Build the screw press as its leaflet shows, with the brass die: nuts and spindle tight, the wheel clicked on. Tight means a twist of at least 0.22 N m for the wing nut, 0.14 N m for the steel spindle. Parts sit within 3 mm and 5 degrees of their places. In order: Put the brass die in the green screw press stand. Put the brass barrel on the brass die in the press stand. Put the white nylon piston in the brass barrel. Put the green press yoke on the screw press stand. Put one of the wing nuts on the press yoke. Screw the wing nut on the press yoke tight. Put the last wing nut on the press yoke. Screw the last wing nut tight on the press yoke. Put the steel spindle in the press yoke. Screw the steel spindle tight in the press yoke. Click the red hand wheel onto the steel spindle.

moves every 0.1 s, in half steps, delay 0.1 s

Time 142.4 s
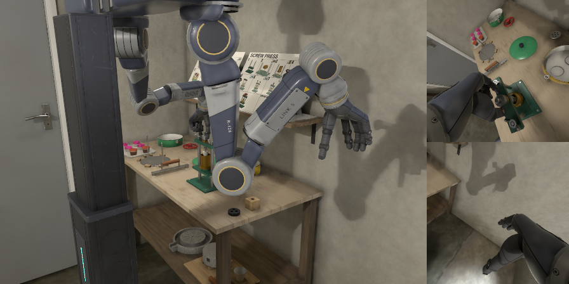C516 R571564446500600500580500559096t515488623i521606624m504606625r487607622l472604602e510574439 L488606633515597484565477428020t515478625i515428626m507457574r490459566l479460559e435554574

L496498493499398502500i500501499
L498498493498408501500e553470518
L500498492498426499500
L500498494500458500500
L497498495500486500500
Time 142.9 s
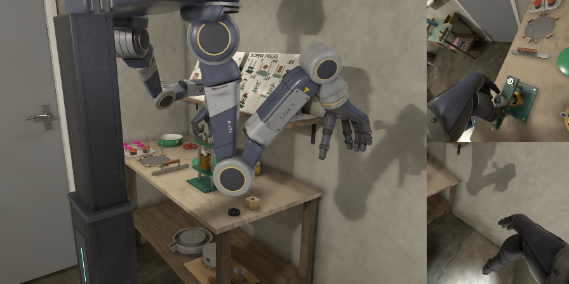C516 R572564446500600500580500559096t515488623i521606624m504606625r487607622l472604602e510574439 L488606632523597501597477505020t515478625i516429625m507457574r490460566l479461560e449549577

hold
L498498499
hold
hold
L499498498500504500500t500495499i499503500
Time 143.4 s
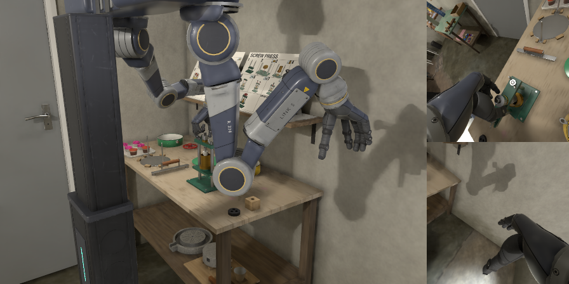C516 R571564446500600500580500559096t515488623i521606624m504606625r487607622l472604602e510574439 L488606632523597502597477511020t515478625i516429625m507457574r490460566l479461560e450548577

L499498498500508500500t500494500
L498498499500510500500i499504500
L496500499502516501500t500501500i500504500
L496500499502538501500i500504500
L498500501500564500500i500505500
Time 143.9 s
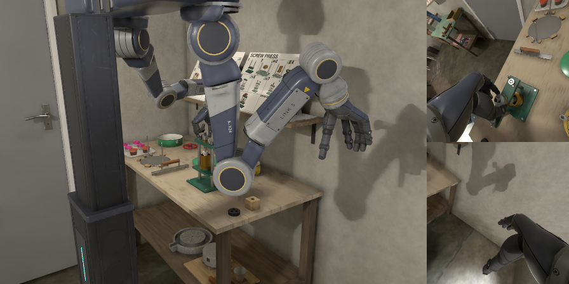C516 R572564446500600500580500559096t515488623i521606624m504606625r487607622l472604602e510574439 L488606632523597501597477502016t515475625i515433625m507457574r490460566l479461560e449549577

L499498504500588500500i501505500
L501500502500602500500t500491498i501506498e442516491
L502500501500608500500t502477494i503518494m500500498r500500497l500499498
L504500501500608500500t503465487i505529487m500500497l501500497
L504500501500608500500t503463485i506532484m500500497r500500497l501500497e443506487
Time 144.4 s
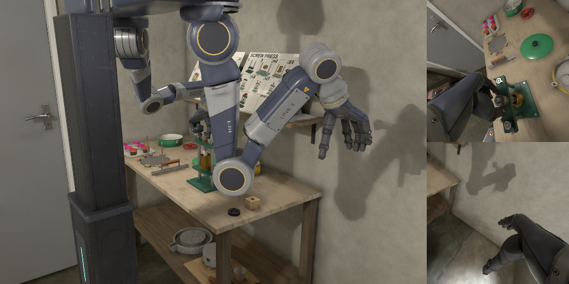C516 R571564446500600500580500559096t515488623i521606624m504606625r487607622l472604602e510574439 L488606633515597484567478430014t516475624i515437625m507457574r490460566l479461559e435554574

L504500501501608498500i506533484m500500497r500500497l501499497
L504500499499608498500m500500497r500500497l501500497
L505500497498608499500m500500497r500500497l500500498e458490504
L503500495500610500500m500500497r500500497l500500498
L503500495500608500500
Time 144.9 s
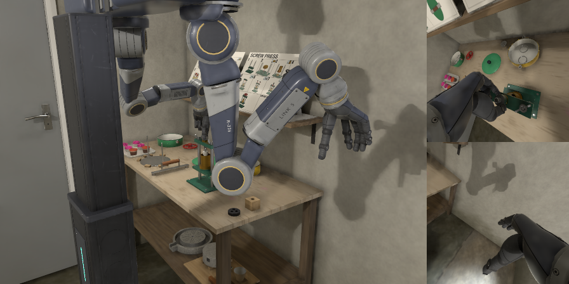C516 R571564446500600500580500559096t515488623i521606624m504606625r487607622l472604602e510574439 L489606633493597478474477406012t516474624i515437625m507457569r490460561l479461555e422554572

L502500494498606499500m500500497r500499497l500499498
L500500492498604499500e499468529
L500500492498606499500m500500497l500499498
L498500491498608499500
L496500491498608501500m500499498r499499499l500499499
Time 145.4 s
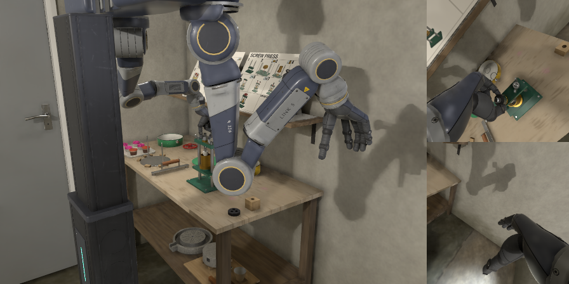C516 R572564446500600500580500559096t515488623i521606624m504606625r487607622l472604602e510574439 L489607632478597495406477473012t516473624i515436625m507456565r490459557l479460552e419547578

L496498491498606501500
L494498492498596501500
L494498492498582501500t500465486m500499500r500498499
L494498492498550501500
Lt495466486
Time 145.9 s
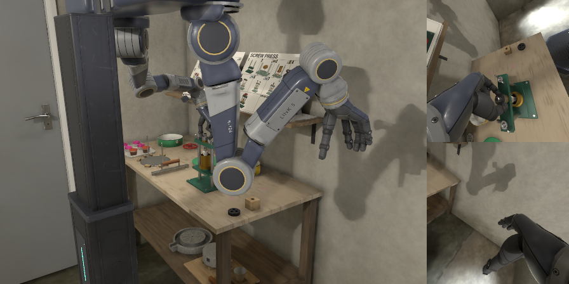C516 R572564447500600500580500559096t515488623i521606624m504606625r487607622l472604602e510574439 L490607632483597514422478558012t522473624i515436625m507455563r490458556l478459551e432539585

L493498494499504502500
hold
Lt493467486i507534483
Lt497473491i505529488
L495496495499490504500t497489498i502511497e499494504
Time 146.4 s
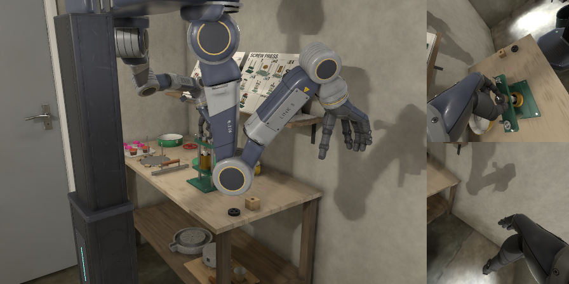C516 R572564446500600500580500559096t515488623i521606624m504606625r487607622l472604602e510574439 L490607632485598516426478564012t522472624i515436625m507455563r490457556l478459551e433539586

L495496495499478504500t500501500i500499500
L495492495498478501500t500502500i499498500
L495484495498480501500t501503500i500498500
L497468497t501504500i500497500
L498454499499494502500t497510500i500490500m500501504r500501502l501502502
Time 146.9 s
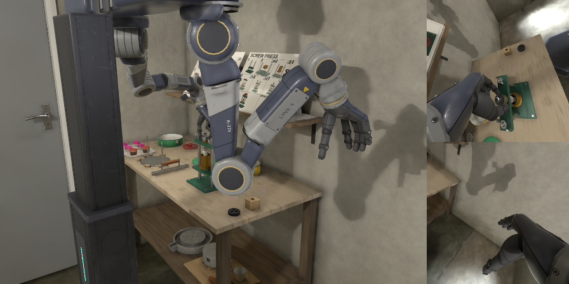C516 R571564446500600500580500559096t515488623i521606624m504606625r487607622l472604602e509574439 L489604632481597512417478551017t522475624i515431626m507455563r490457556l478459551e429539585

L494434500500488500500t495508500i500489499m500502507r500502506l501502505
L485418500499478498500t494506500i500493500m500502507r500502504l501502505
L470414503497464495500t496502500i500499500m499500506r500503504e449486499
L459420506498450493500m499500504r500502504l500500502e440490493
L464440505498454493500t499500500m500500503l500500502
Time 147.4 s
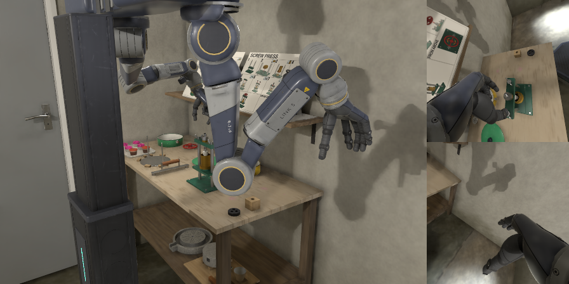C516 R572564447500600500580500559096t515488623i521606624m504606625r487607622l472604602e510574439 L484585633481598507407480532030t516484624i515422626m506457572r490460562l479461556e421536586

L475460502497468495500m500500502
L490480499499484498500r500500502l500500502
L498492499
L501498498r500499501
Lr500499501
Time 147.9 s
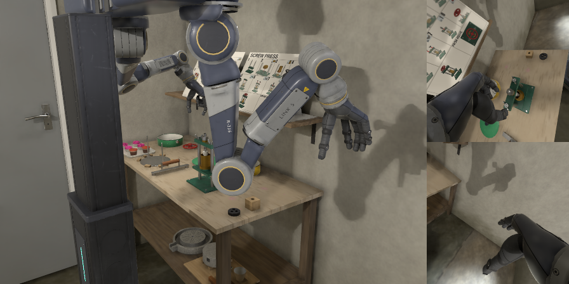C516 R571564447500600500580500559096t515488623i521606624m504606625r487607622l472604602e510574439 L480577634483599502402483512029t515484624i515423626m506457574r490461565l478461559e413536583

hold
hold
hold
L499498496
hold
hold
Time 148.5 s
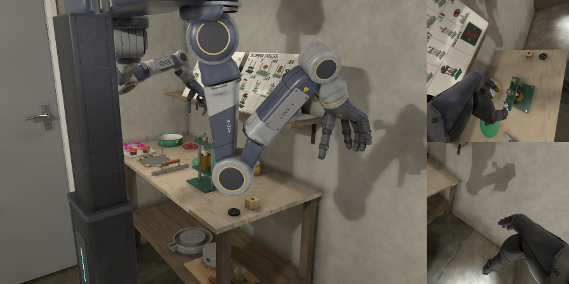C516 R571564447500600500580500559096t515488623i521606624m504606625r487607622l472604602e510574439 L480577633483599502402483513029t515484624i515423626m506457574r490460566l478461559e413536583

hold
B500501500
B500505499
B499510497
B498516495
B497522494
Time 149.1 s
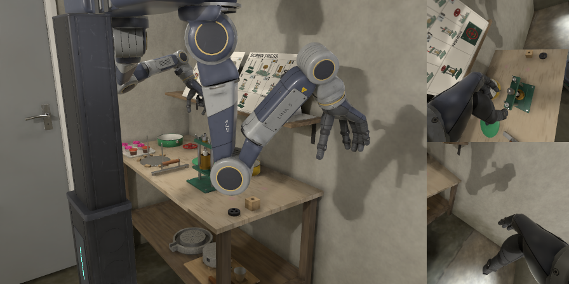C516 R570565447500600500581500559096t515488623i521606624m504606625r487607622l472604602e508574440 L479577635483599502402483513029t515484624i515423626m506457574r490460566l478461559e412536585

B497528493
B496533492
B496537490
B496542489
B495546488
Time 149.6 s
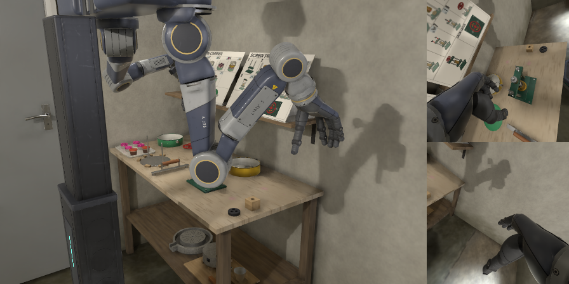C516 R557564457500600500583500556096t515488623i521606624m504606625r487607622l472604602e496574450 L472577647483599503403483516029t515484624i515423626m506457574r490460566l478461559e404536598

B495550487
B495554486
B494557485
B494559485
B494561484
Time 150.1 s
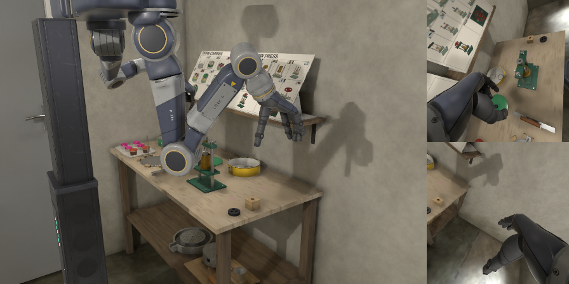C516 R537564474500600500586500552096t515488623i521606624m504606625r487607622l472604602e476574469 L463577668484599504404483521029t515484624i515423626m506457574r490460566l478461559e392536622

B494563483
B493564483
B493565483
B493565483
B494564483
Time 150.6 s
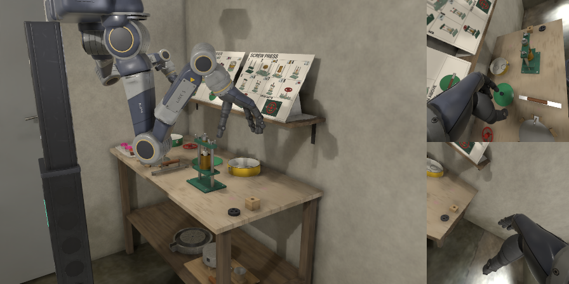C516 R513564495500600500589500546096t515488623i521606624m504606625r487607622l472604602e453574494 L452577694484599505405483528029t515484624i515423626m506457574r490460566l478461559e379536652

B494563484
B494562484
B494560484
L499498496 B494557485
B494554486
